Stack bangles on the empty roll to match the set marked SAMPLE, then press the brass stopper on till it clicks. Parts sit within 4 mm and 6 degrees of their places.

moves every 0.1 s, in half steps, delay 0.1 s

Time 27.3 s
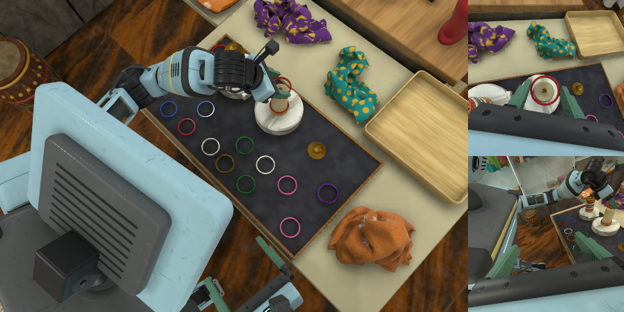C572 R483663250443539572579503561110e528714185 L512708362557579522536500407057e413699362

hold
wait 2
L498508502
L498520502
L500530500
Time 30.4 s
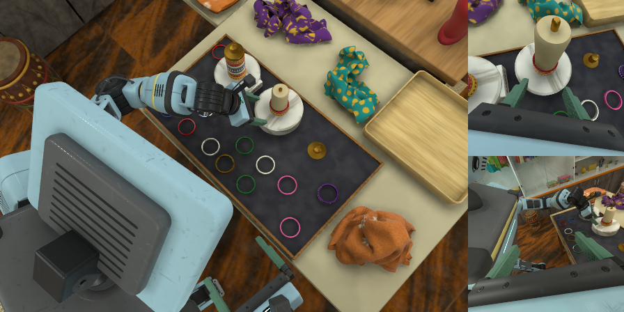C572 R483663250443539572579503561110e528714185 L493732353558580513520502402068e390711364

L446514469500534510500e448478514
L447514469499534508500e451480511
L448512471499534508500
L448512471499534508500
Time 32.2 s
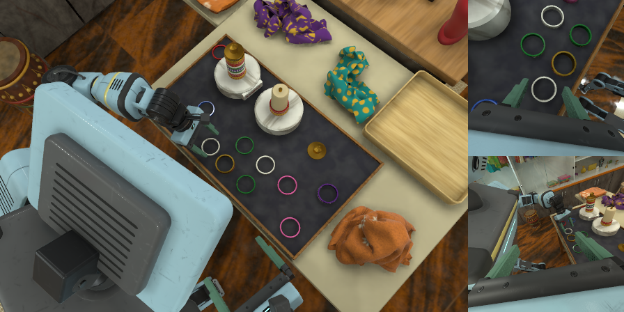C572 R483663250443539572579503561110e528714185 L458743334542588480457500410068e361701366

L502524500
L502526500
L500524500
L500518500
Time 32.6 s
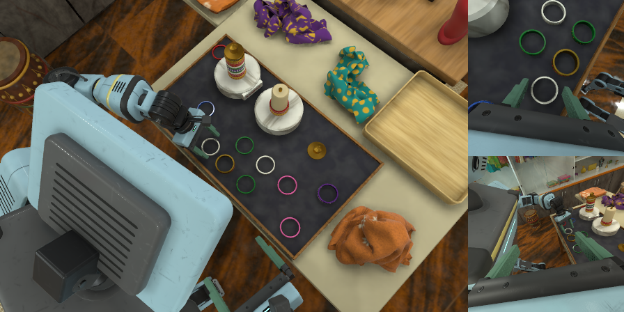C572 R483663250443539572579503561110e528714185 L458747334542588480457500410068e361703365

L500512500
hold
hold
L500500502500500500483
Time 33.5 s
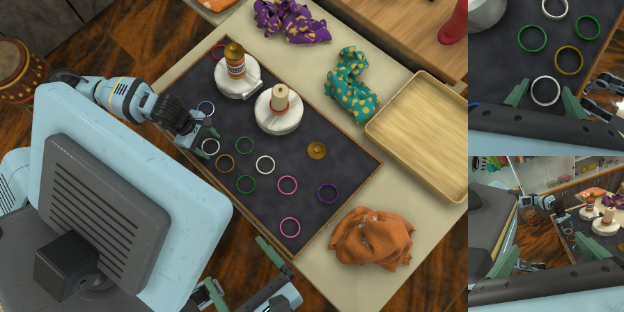C572 R483663250443539572579503561110e528714185 L458749334542588480457500410059e360704365

hold
hold
hold
L500500500500500500490
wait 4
L500488500
L502474502
L513458506500498500500
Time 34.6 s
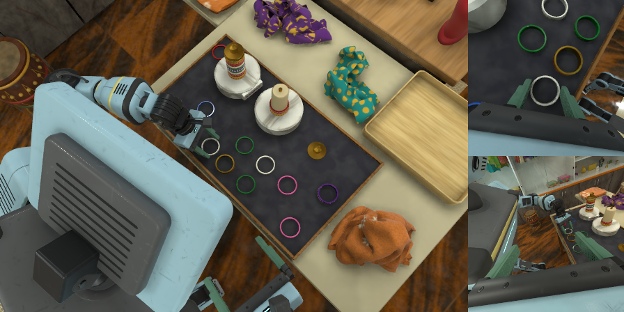C572 R483663250443539572579503561110e528714185 L458749334542588480457500410057e360703365

L527446511500492500500
L544434520500484500500e549492513
L560426528500474500500
L565426531500468500500
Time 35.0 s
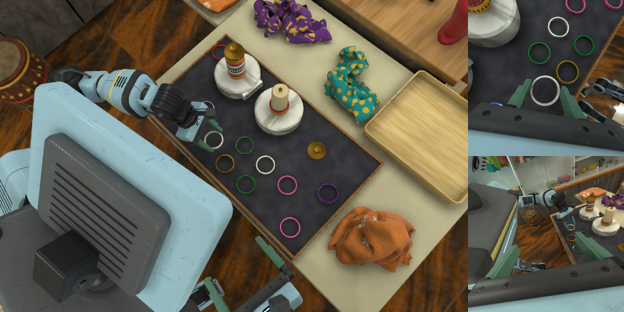C572 R483663250443539572579503561110e528714185 L465735338544588484466500406057e371702368

L563434531500466500500
L561440531500464500500
L561444531500464500500
L563448533502464498500
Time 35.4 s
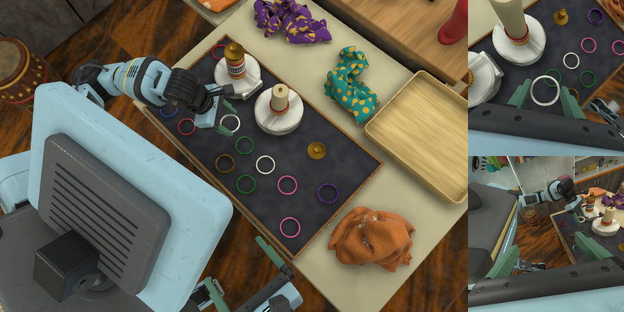C572 R483663250443539572579503561110e528714185 L478722344546589494488499401057e384701369

L563452533502464498500
L568454536500464500500
L573456541500466500500
L575462543502470500500
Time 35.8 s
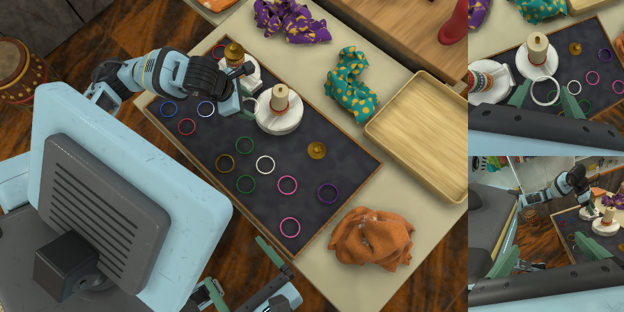C572 R483663250443539572579503561110e528714185 L492711351546588507516499401057e401696367

L575472543502474500500
L564486537502482498500
L548500530502492498500
L526512518
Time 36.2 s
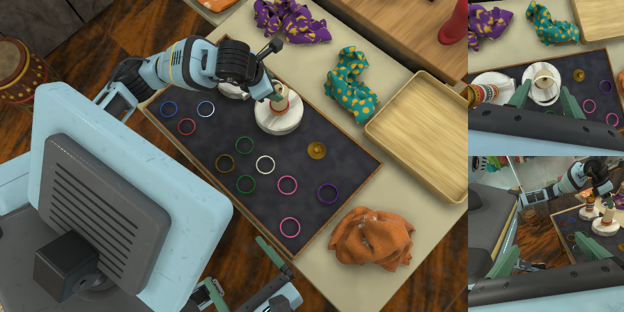C572 R483663250443539572579503561110e528714185 L510705361544588517536500407057e418690362

L509516506
L502512502
hold
hold
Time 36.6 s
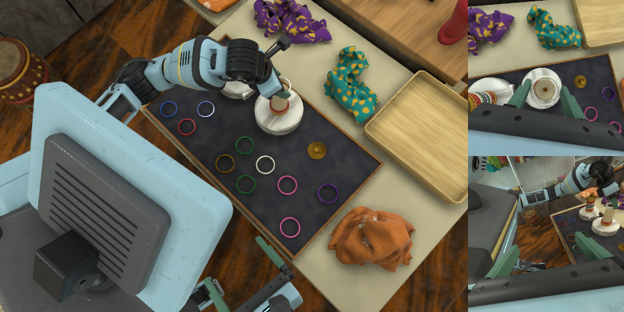C572 R483663250443539572579503561110e528714185 L512708363544588517536500407057e419691362

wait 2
L500508500
L500518500
L502528500
L500534500
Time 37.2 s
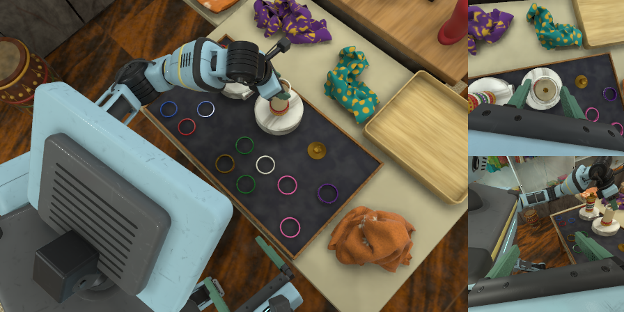C572 R483663250443539572579503561110e528714185 L512711362544588517535500406057e418693362

L500538500
L500538500
L500538500
L500536500
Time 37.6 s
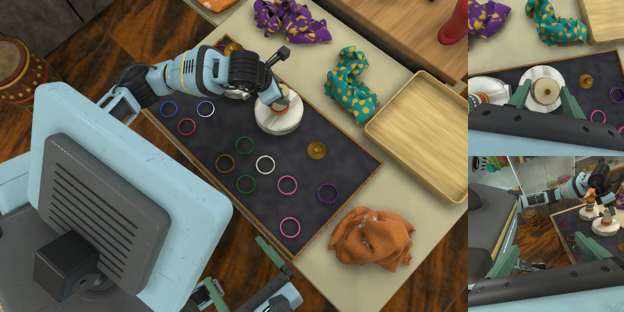C572 R483663250443539572579503561110e528714185 L512719362544588517535500407057e417696362

L500536500
L500536502
L500538500
L500534502
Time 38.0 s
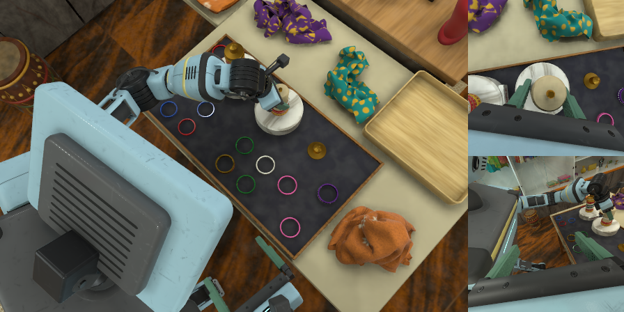C572 R483663250443539572579503561110e528714185 L512727362544588517535500406057e415700361

L500524502
L500514502500498500515
hold
L500500500500500500500
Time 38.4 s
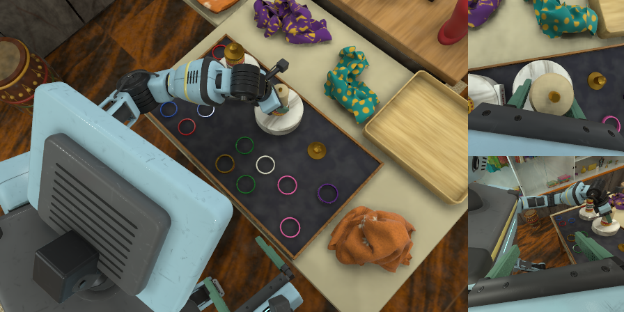C572 R483663250443539572579503561110e528714185 L512732363544588517536500407064e414702361

hold
L500500500
hold
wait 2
L495490497
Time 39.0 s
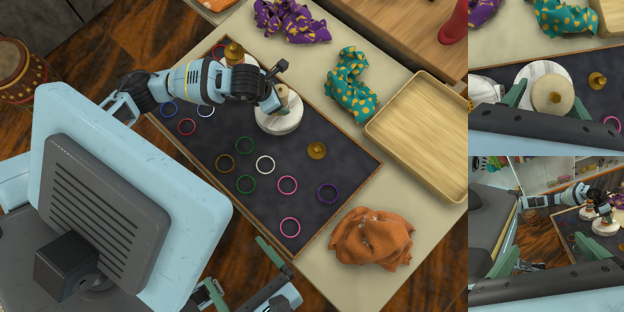C572 R483663250443539572579503561110e528714185 L512732363544588517536500407072e414702361

L489482494
L479482488
L469490475
L456504459498504502500
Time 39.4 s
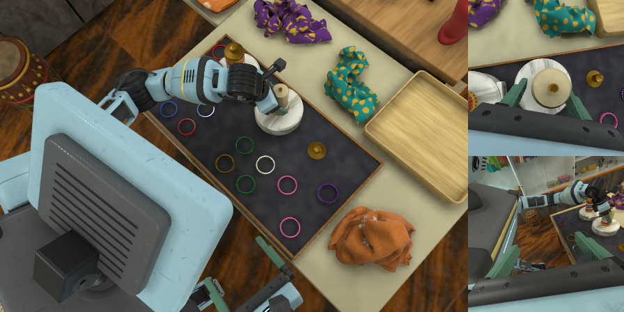C572 R483663250443539572579503561110e528714185 L509728360544588517536500407072e411702362

L445520445499510504500
L442530438499514504500
L441534434499514504500
L444534437499514504500
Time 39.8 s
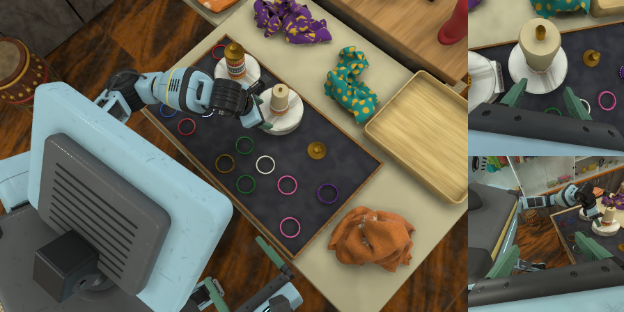C572 R483663250443539572579503561110e528714185 L497733348543589513529500404072e402706363

L449534442499512504500
L461532454499508504500
L471530467498506502500
L485524483
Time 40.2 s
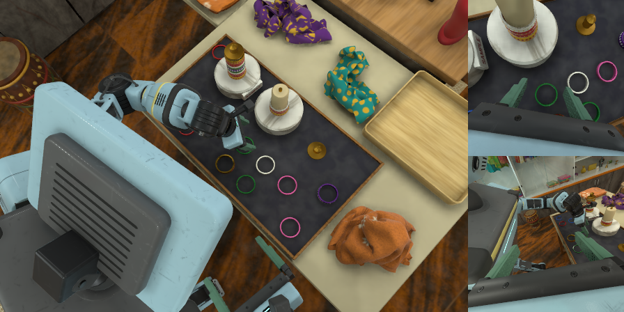C572 R483663250443539572579503561110e528714185 L486739336542590509521500402072e396710363

L495518493
L500510500
hold
L500500500
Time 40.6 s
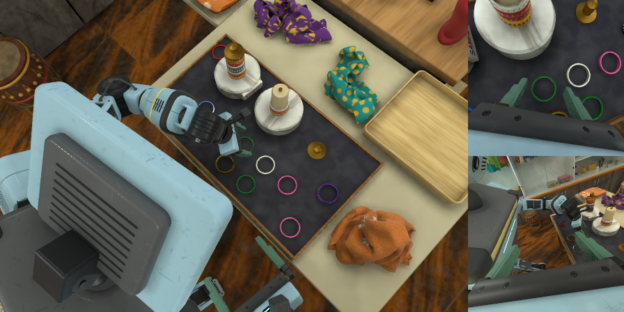C572 R483663250443539572579503561110e528714185 L485743335542590509520500402072e395711363

hold
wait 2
L500512500
L498522500
L498526502
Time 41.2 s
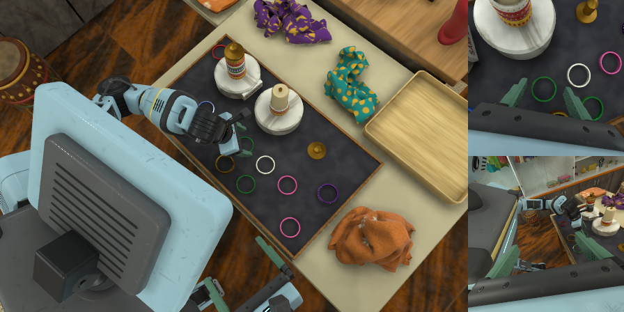C572 R483663250443539572579503561110e528714185 L485745335542590509520500402072e394712362

L500524500
L500518500
L502512500
L500508500
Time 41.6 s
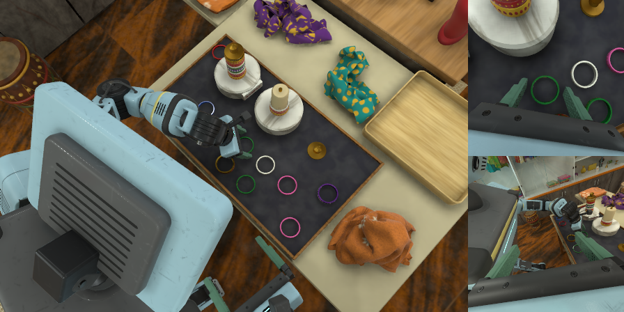C572 R483663250443539572579503561110e528714185 L485749335542590509520500402072e393714362

hold
hold
L500500500500500500478
hold
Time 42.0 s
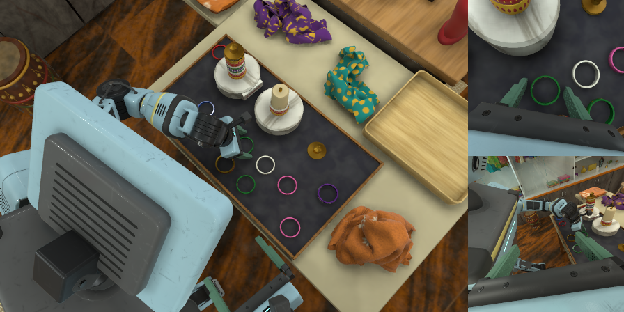C572 R483663250443539572579503561110e528714185 L485750335542590509520500402072e393714362

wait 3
L500500500500500500491
hold
hold
L500486500
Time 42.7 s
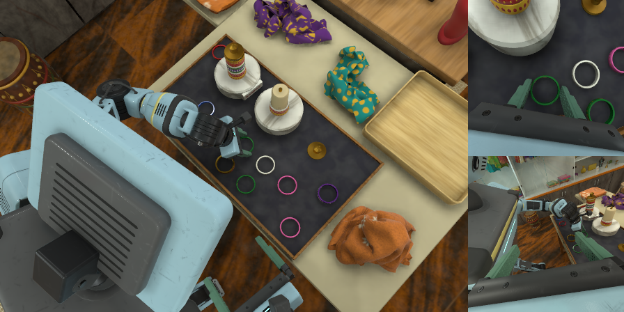C572 R483663250443539572579503561110e528714185 L485750335542590509520500402057e393714362

L500468502
L504446509500498500500e514470512
L510426521500496500500
L516414530500494502500
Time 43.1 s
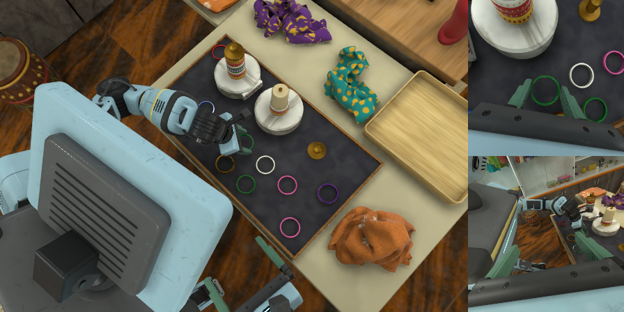C572 R483663250443539572579503561110e528714185 L485743336542590509521500402057e395711363

L521408537500492502500
L528408544500492500500
L535412548500490500500
L546422548500488500500
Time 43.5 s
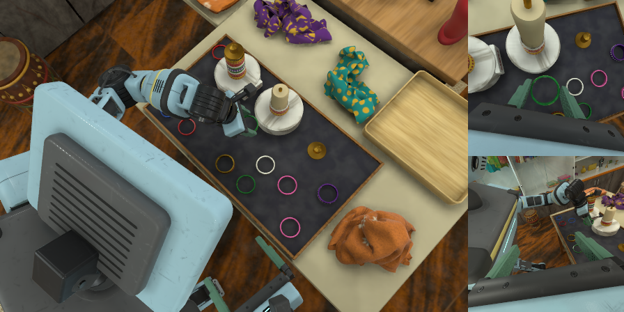C572 R483663250443539572579503561110e528714185 L490723344541591511526500403057e402701365

L554428551500490498500
L563442553500492498500
L566460551500492500500
L558482540502494500500
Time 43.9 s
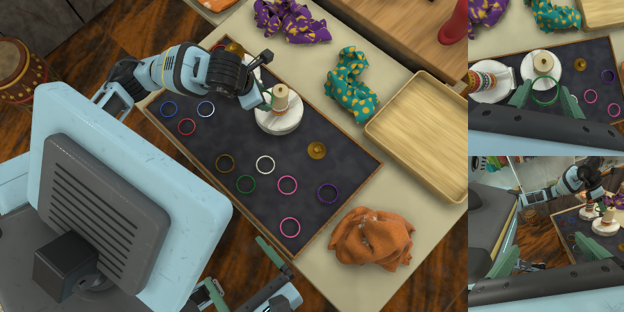C572 R483663250443539572579503561110e528714185 L504707357540591514534499406057e417690363

L546500530
L528512517
L511516506
L500512502
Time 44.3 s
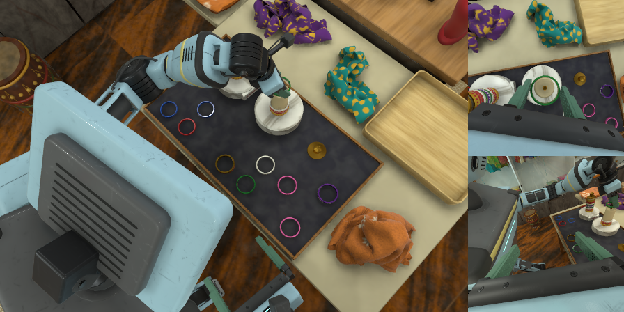C572 R483663250443539572579503561110e528714185 L512706362539591515536500407057e421688361

hold
hold
hold
hold
L500510500
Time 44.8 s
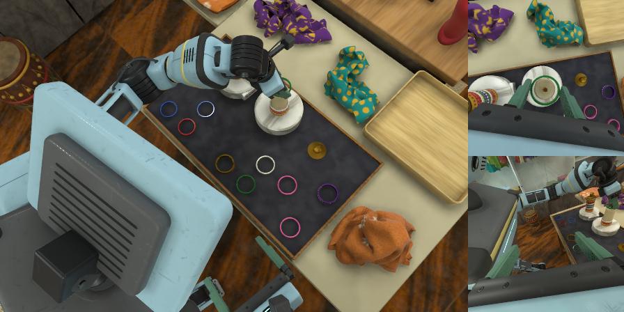C572 R483663250443539572579503561110e528714185 L512708362540591515536500407057e421689361

L500520500
L500530500
L500538500
L500542500
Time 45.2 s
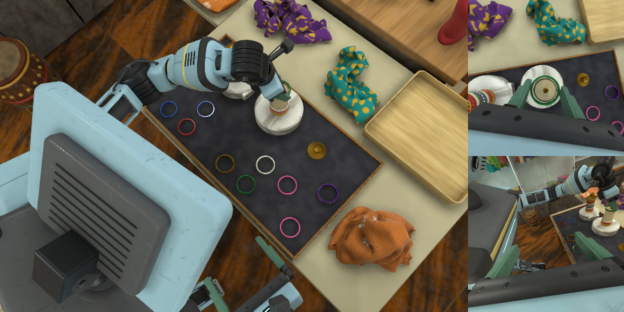C572 R483663250443539572579503561110e528714185 L512714362540591515536500407057e419692361

L500542500
L500540500
L500540500
L500542500
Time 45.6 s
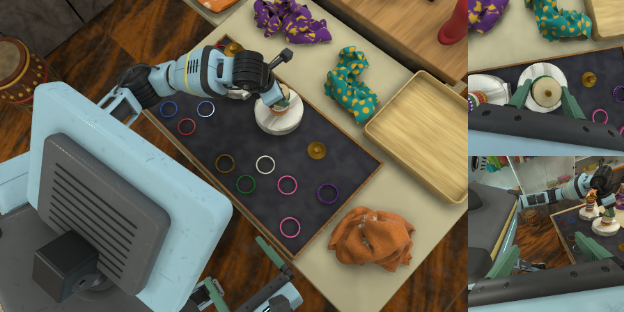C572 R483663250443539572579503561110e528714185 L512722362540591515536500407057e418695361

L502540500
L500528502
L500512500500500500516
hold
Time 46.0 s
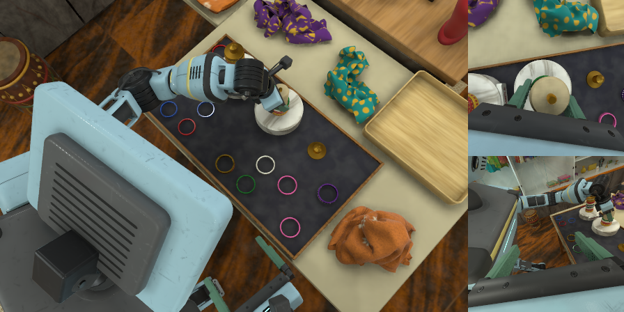C572 R483663250443539572579503561110e528714185 L512730362540591515536500407064e417699360

hold
hold
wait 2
L496488499
L487478494
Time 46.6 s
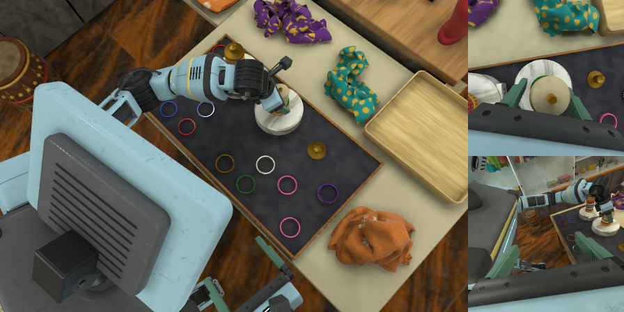C572 R483663250443539572579503561110e528714185 L512729362539591515536500407073e416699361

L470480481
L459490463
L462504436500504500500
L473514411500508500500
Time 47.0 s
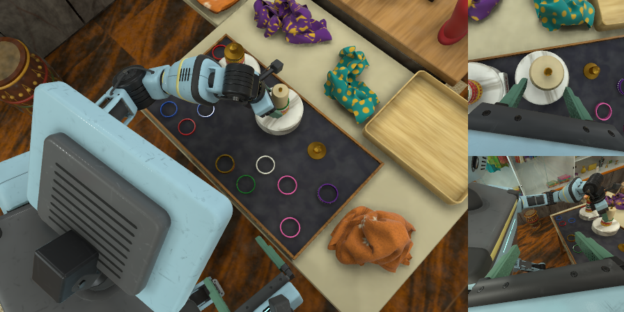C572 R483663250443539572579503561110e528714185 L504726354540590515535500406073e411700362

L502522400500514498500
L530522401500518498500
L550522405500522498500
L563522411500524498500
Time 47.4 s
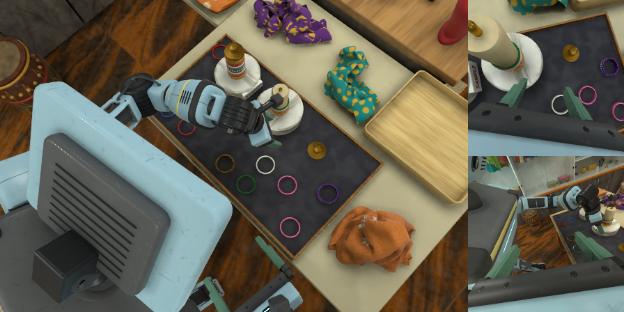C572 R483663250443539572579503561110e528714185 L507730335543590511524500403073e415704359

L569520414500524498500
L574520419501524496500
L578520425501524496500
L580520426501524496500
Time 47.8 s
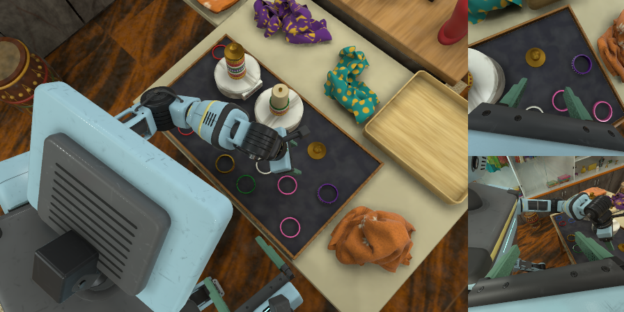C572 R483663250443539572579503561110e528714185 L523735316546589503506500400073e430706349

L581518430499520496500
L577518435500516498500
L567518445500510498500
L554518460502506498500
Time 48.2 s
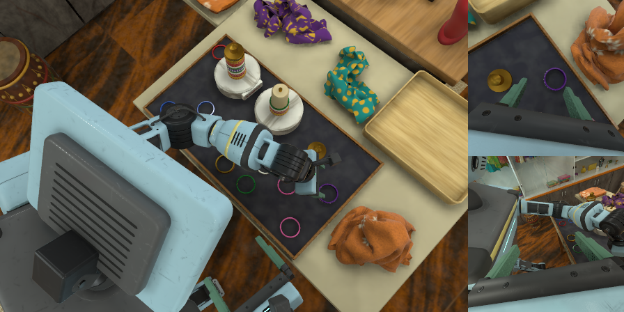C572 R483663250443539572579503561110e528714185 L542740299547588496491500400073e446703332

L532518478
L515516491
L504510499
hold
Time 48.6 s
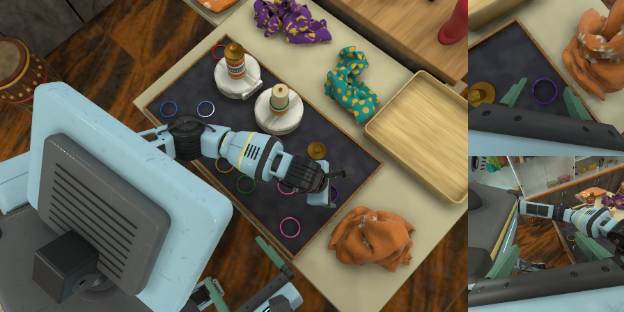C572 R483663250443539572579503561110e528714185 L546743296547588496490500400073e449703327

hold
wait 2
L498512500
L496524499
L496528501
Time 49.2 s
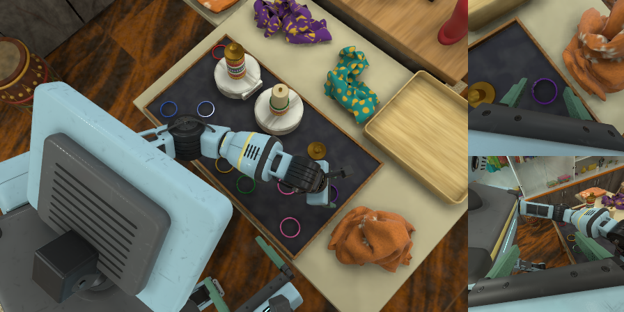C572 R483663250443539572579503561110e528714185 L546745296547588496490500400073e448705327

L498524500
L500520500
L500512500
L500506500
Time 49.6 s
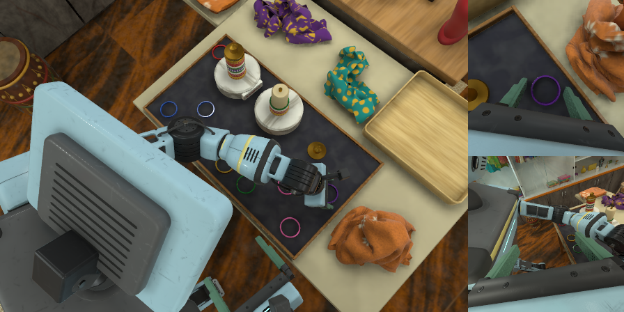C572 R483663250443539572579503561110e528714185 L545749296548588496490500400073e448706326

hold
hold
L500500500500500500478
hold
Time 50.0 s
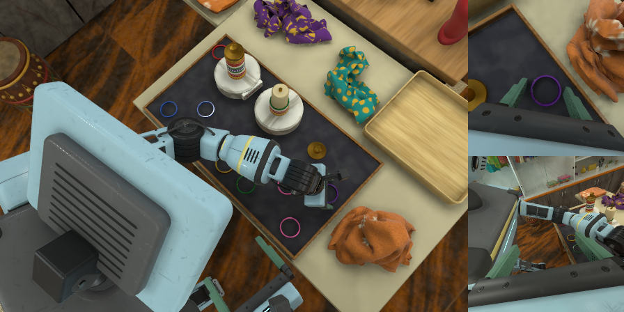C572 R483663250443539572579503561110e528714185 L545750296548588496490500400073e448707326

hold
hold
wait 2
L500488500500500500490
L500476502
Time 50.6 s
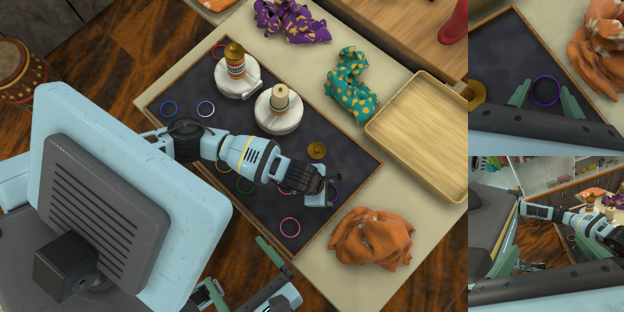C572 R483663250443539572579503561110e528714185 L545750296548588496490500400057e448706326

L496464511
L488456525500498500500
L481446542498494500500
L476438557498490500500
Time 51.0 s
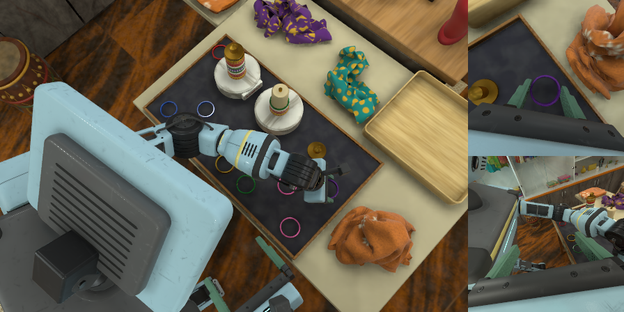C572 R483663250443539572579503561110e528714185 L544743298548588496491500400057e447704329

L470434567500486500500
L468436571500484500500
L467440573500482500500
L465444574500480502500
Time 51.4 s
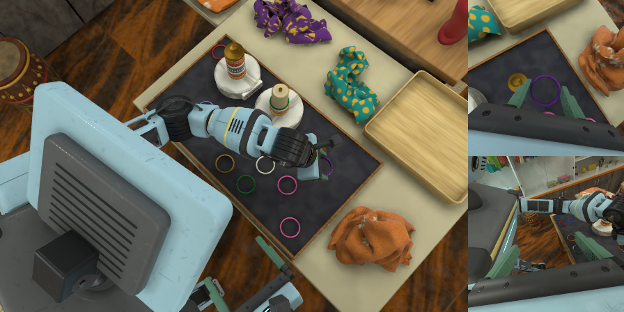C572 R483663250443539572579503561110e528714185 L537727315548588501503500400057e441697342

L463446576500480502500
L462448578500480500500
L460452581500478500500
L458456581500478500500
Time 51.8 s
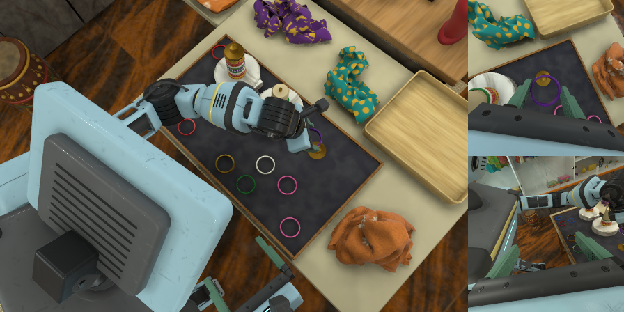C572 R483663250443539572579503561110e528714185 L530717330548588508516500401057e436694349

L456460579500482500500
L454464582500484500500
L456474579500486500500
L457482573500490500500
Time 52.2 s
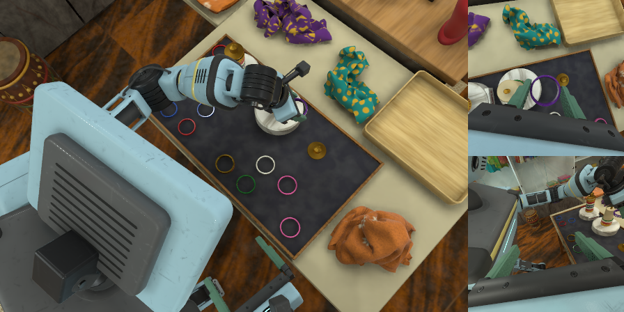C572 R483663250443539572579503561110e528714185 L519707350546588515532500405057e425689359

L464494558500494502500
L474502544
L486512523500498500500
L496516509
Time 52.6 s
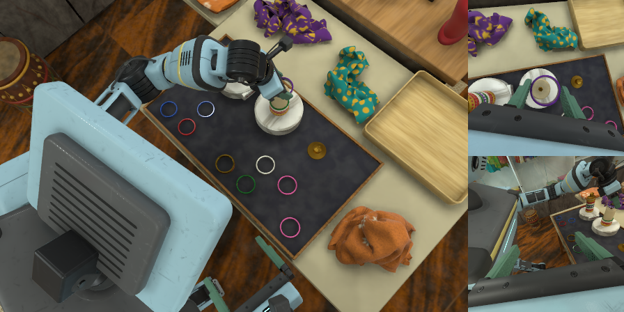C572 R483663250443539572579503561110e528714185 L513706361545588517535500407057e419689362

hold
hold
hold
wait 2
L502510500
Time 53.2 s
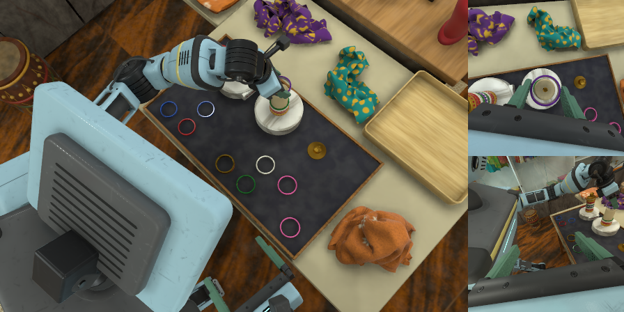C572 R483663250443539572579503561110e528714185 L512708362545588517536500407057e418690363

L502520498
L502528500
L500532502
L500538500
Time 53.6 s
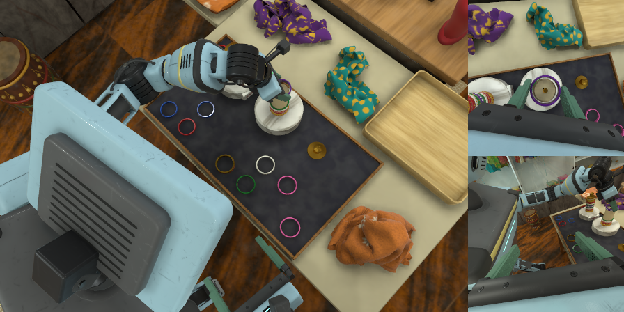C572 R483663250443539572579503561110e528714185 L512713362545588517536500407057e417693362

L500538500
L500538500
L500536500
L502536500
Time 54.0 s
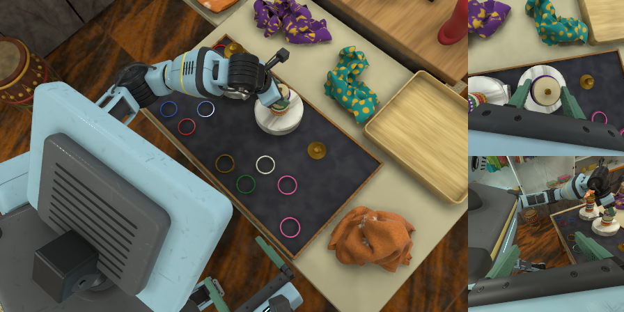C572 R483663250443539572579503561110e528714185 L512721362545588517536500407057e416696362

L500536500
L500524500
L500512500500500500515
L500504500
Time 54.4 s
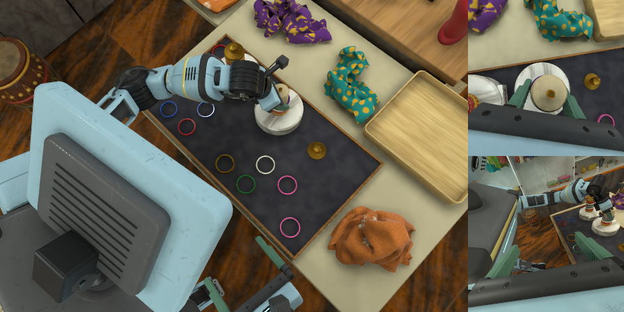C572 R483663250443539572579503561110e528714185 L512727362545588517536500407057e414699361

hold
hold
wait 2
L496490499
L489480494
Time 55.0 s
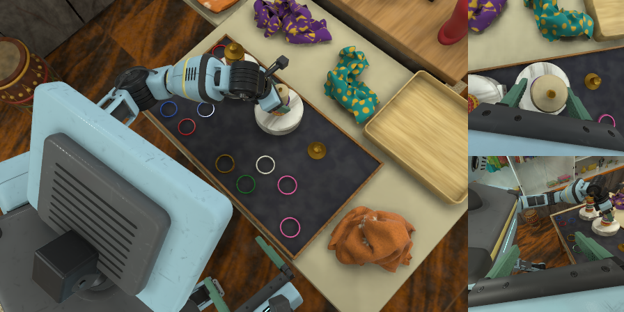C572 R483663250443539572579503561110e528714185 L512727362545588517536500407072e414699361

L477482484
L464492470
L454506450500504500500
L448516430500506498500
